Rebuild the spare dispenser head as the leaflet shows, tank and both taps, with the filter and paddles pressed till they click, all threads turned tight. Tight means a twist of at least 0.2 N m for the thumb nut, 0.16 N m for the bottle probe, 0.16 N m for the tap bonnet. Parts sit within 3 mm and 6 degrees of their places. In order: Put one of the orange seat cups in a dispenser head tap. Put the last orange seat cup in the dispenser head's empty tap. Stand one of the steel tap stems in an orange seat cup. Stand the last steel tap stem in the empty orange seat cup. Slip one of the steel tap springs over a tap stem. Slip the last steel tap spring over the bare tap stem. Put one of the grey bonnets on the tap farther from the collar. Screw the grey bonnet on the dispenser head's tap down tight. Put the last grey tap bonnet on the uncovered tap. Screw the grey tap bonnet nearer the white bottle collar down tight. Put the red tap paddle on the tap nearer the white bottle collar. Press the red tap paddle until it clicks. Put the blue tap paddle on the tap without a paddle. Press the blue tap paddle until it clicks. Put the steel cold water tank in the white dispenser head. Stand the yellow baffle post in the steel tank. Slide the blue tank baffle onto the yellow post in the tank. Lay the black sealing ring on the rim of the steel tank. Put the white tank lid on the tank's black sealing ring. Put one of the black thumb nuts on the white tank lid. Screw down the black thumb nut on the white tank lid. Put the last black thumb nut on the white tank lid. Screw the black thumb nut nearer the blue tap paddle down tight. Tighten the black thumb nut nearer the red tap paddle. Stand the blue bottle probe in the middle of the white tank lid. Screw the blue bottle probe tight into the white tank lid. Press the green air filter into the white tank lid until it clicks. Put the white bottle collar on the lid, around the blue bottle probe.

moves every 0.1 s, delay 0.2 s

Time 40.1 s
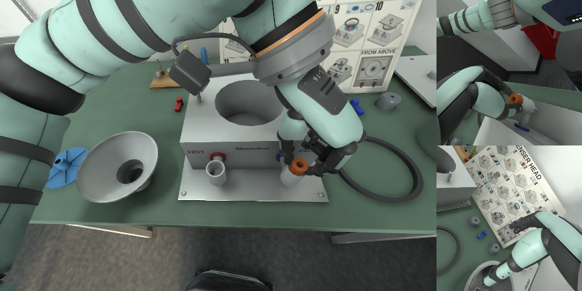C555 R586515294500600500470500596081t513490603i518589604m503590605e623510217 L521545275501600497421503561006t513472604i513445605m505462553e435525297

Lt500501500i500499500
Lt500501500i500499500
Lt500502500i500498500
Lt500502500i500498500
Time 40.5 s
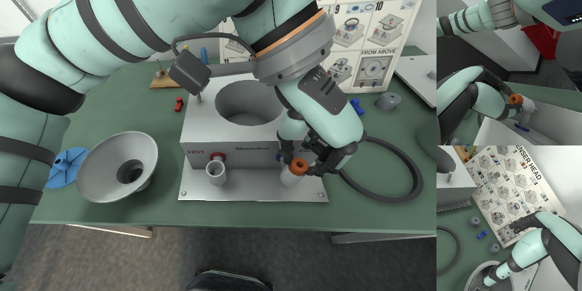C555 R586515294500600500470500596081t513490603i518589604m503590605e623510217 L521545275501600497421503561008t513473605i513444606m505462553e435525297

Lt500507500i500495500m500500501
Li500496500m500501505
Li500499500m500502506
Lm500501506
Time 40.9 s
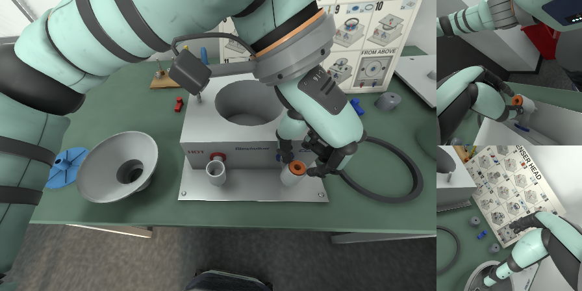C555 R586515294500600500470500596081t513490603i518589604m503590605e623510217 L521545275501600497421503561013t513477605i513440606m505462553e435525297

L499497499t500503500i500499500m500500505
L498488500t500504500i500498500
L497479501t500503500
L492471508500496500500m500500501
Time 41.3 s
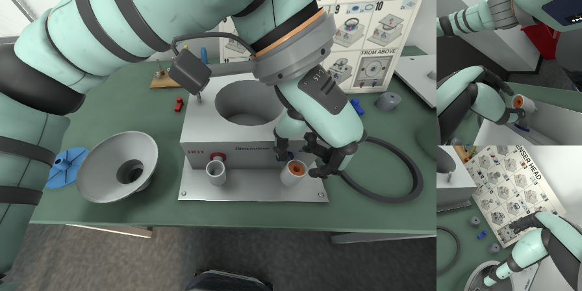C555 R586515294500600500470500596081t513490603i518589604m503590605e623510217 L521544275501600497421503561017t513481605i513439606m505464560e435524297

L486466516500492500500m500500501
L478471526501489500500
L472480534501488500500
L469488539501489500500
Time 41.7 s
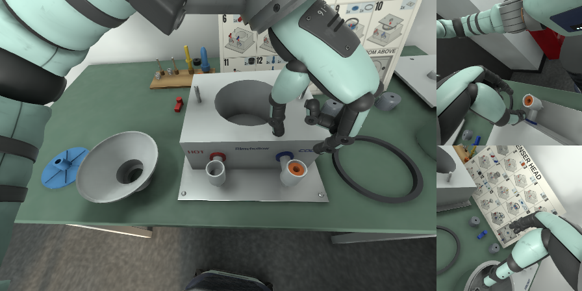C555 R586515294500600500470500596081t513490603i518589604m503590605e623510217 L515530283502600498415503552020t513484605i513438606m505464562e430517295

L469494540501490500500
L470499540500490501500
L470502540500491501500
L471504541501491501500
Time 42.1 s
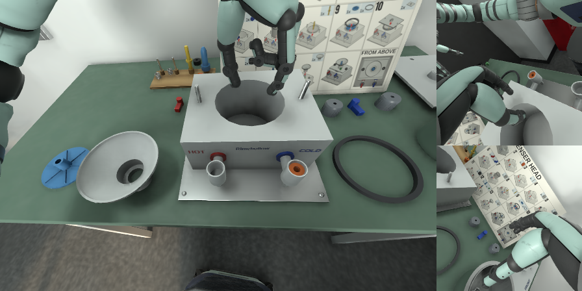C555 R586515294500600500470500596081t513490603i518589604m503590605e624510217 L504528299502600498408503540020t513484605i513438606m505464562e419517292

L471507541501491501500
L471509541501492501500
L473511541501492501500
L474513542501491500500
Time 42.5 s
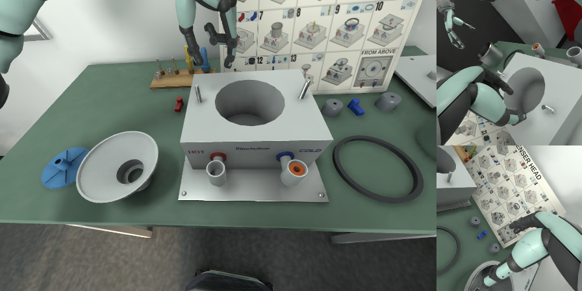C555 R586515294500600500470500596081t513490603i518589604m503590605e624510217 L491530317502600498404502527020t513484605i513438606m505464562e414520291

L475514542501490500500
L477516541501490501500
L479518541501490501500
L484521542501489501500
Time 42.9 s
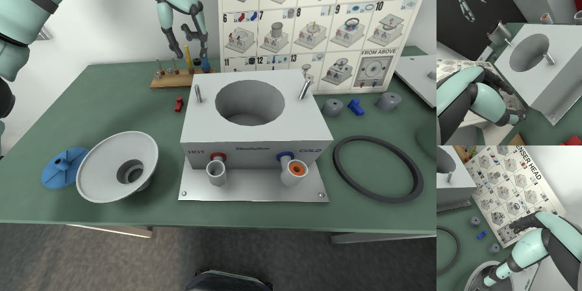C555 R586515294500600500470500596081t513490603i518589604m503590605e624510217 L480536336502600499401502513020t513484605i513438606m505464562e414523292

L489523541502488501500
L500525535502486502500
L510525526501486502500e520507505
L516518514501490501500
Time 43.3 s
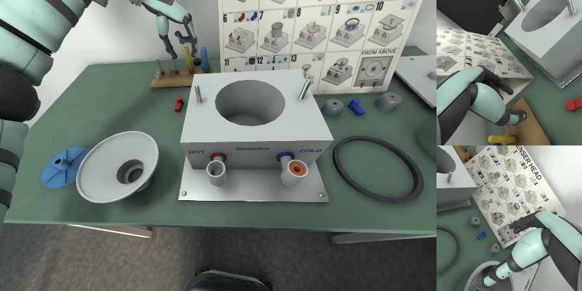C556 R586515294500600500470500596081t513490603i518589604m503590605e624510217 L473546354501600499400501496020t513484605i513438606m505464562e421527295

L517510504502495500500
L511504499502498500500
L504501498
hold
